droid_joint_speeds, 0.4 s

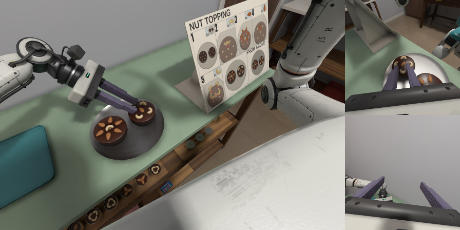R joints 52 34 5 140 -114 86 20, 447 -153 429, 79 61 -7, 61 -79 4, 128. L joints 79 18 -82 67 -58 73 -73, 486 -57 67, -30 -65 -70, -91 41 0, 28. Torso joints 303. Camera 137 -33 444, 54 -26 -80, -44 -90 0

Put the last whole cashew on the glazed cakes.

[0.00, 0.00, 0.00, 0.00, 0.00, 0.00, 0.00, 0.00, 0.15, 0.44, 0.15, 0.63, 0.05, -0.28, 0.65, 0.47, 0.000]
